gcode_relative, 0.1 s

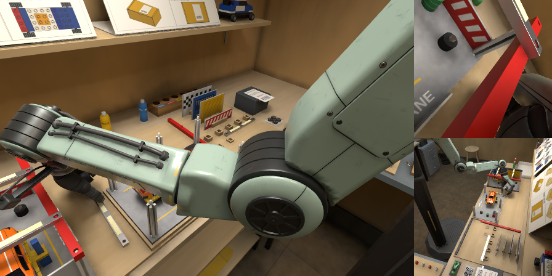R 558 -240 840, -40 -13 -91, 69 -69 -21, 16, tips 19 32 149, 20 81 150, 8 53 89, -13 48 80. Base. Camera 326 148 1292, -6 -82 -57, -100 2 8

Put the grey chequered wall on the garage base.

G91 G1 X5.7 Y-6.5 Z-0.3 A0.0 B0.0 C0.0 S17.1
